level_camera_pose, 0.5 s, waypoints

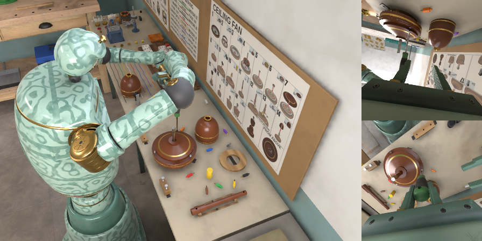R -21 875 1008, 1 100 -1, -9 2 100, 31. L -18 919 1149, 43 30 -85, 89 0 45, 55. Base. Camera 1103, 0 70 72, 100 1 0
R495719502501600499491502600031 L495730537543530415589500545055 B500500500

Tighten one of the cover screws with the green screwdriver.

R495719502501600499512501599021 L496730537
